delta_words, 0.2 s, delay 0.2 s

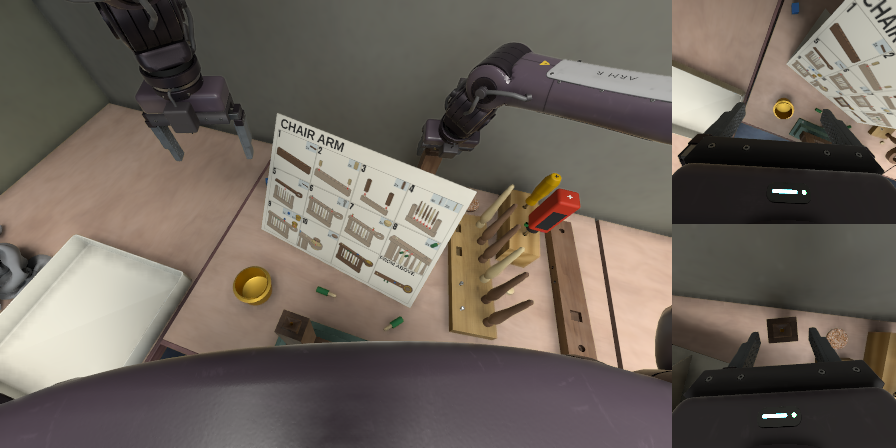R 251 513 519, 5 91 42, 99 0 -12, 70. L -210 351 355, 0 100 0, 100 0 4, 110. Base. Camera 684, 0 86 51, 100 0 0

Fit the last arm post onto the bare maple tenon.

R right 1 down 34 away 16 tipaway 0 L away 1 B500500500
